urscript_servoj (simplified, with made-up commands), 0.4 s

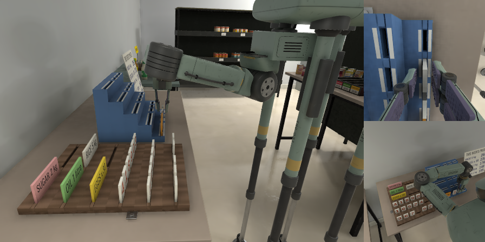R joints -28 104 86 121 76 86 -4, 562 -230 43, 0 0 -100, -100 0 0, 24. Torso joints 597. Base. Camera 540 790 400, -6 -92 -38, -100 6 3
servoj([-0.4840, 1.8173, 1.5041, 2.1202, 1.3270, 1.4980, -0.0687])
rq_move(204)
set_torso([0.597])
set_base([0.000, 0.000, 0.0000])

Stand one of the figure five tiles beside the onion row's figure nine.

servoj([-0.5482, 1.8680, 1.3895, 2.1198, 1.2251, 1.5641, -0.0308])
